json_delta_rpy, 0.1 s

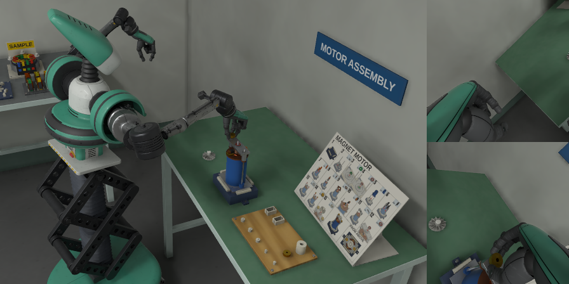R 401 -423 235, -2 -1 -100, 98 22 -2, 17, tips 16 30 124, 24 60 125, 6 63 125, -10 40 63, -21 39 57. L 410 184 338, -1 0 -100, -91 42 1, 8, tips 15 -31 124, 15 -63 126, 7 -44 74, -10 -40 66, -22 -39 59. Base. Camera -631 -1512 1161, 55 64 -54, 77 -64 3

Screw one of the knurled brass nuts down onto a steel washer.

{"right": {"position": {"x": -0.7, "y": -0.5, "z": -0.1}, "rotation": {"roll": 0.0, "pitch": -0.2, "yaw": -10.7}, "grip": 0.02}}
